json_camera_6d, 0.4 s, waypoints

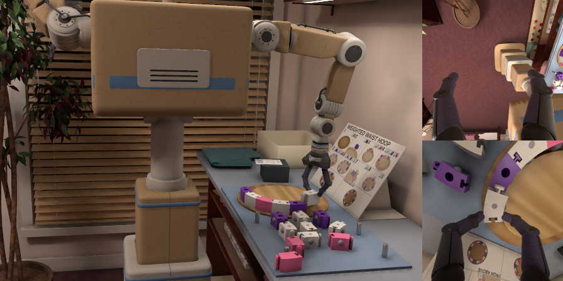R 365 179 1615, -6 97 24, -64 -22 73, 27, tips 0 -22 145, 0 22 146. L -458 -286 1538, -4 97 23, 98 -1 21, 126, tips 0 75 146, 0 -74 147. Base. Camera 1390, 4 -97 -23
{"right": {"position": [0.365, 0.179, 1.615], "rotation": [-0.764, 0.111, -0.635, -0.642, -0.220, 0.734], "gripper": 0.027, "thumb": [0.000, -0.022, 0.145], "index": [0.000, 0.022, 0.146]}, "left": {"position": [-0.458, -0.286, 1.538], "rotation": [-0.210, -0.235, 0.949, 0.977, -0.014, 0.213], "gripper": 0.126, "thumb": [0.000, 0.075, 0.146], "index": [0.000, -0.074, 0.147]}, "base": [0.000, 0.000, 0.000]}

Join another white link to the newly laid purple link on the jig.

{"right": {"position": [0.364, 0.189, 1.616], "rotation": [-0.770, 0.107, -0.629, -0.635, -0.221, 0.740], "gripper": 0.013, "thumb": [0.000, 0.010, 0.128], "index": [0.000, -0.023, 0.118]}, "left": {"position": [-0.458, -0.286, 1.538], "rotation": [-0.210, -0.236, 0.949, 0.977, -0.014, 0.213], "gripper": 0.126, "thumb": [0.000, 0.075, 0.146], "index": [0.000, -0.074, 0.147]}, "base": [0.000, 0.000, 0.000]}
